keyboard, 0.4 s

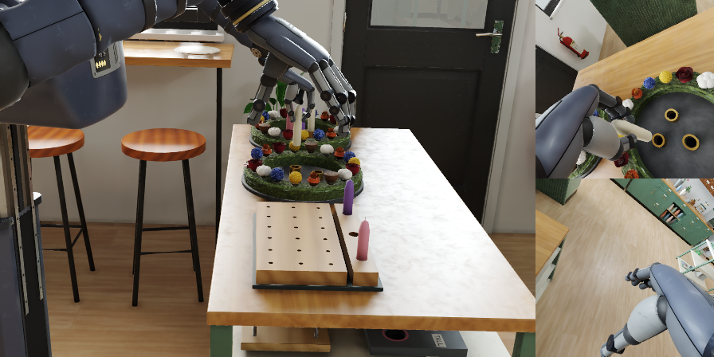R 48 230 847, 0 100 0, 98 0 -18, 96, tips 15 -12 123, 21 106 124, 4 106 125, -13 107 122, -28 104 102. L 98 465 1748, -1 100 0, -89 0 -45, 14, tips 15 -30 124, 24 -59 125, 6 -60 125, -10 -43 56, -22 -42 51. Base. Camera 640, 1 34 94, 100 -3 0

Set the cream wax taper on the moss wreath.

L> f46 x13
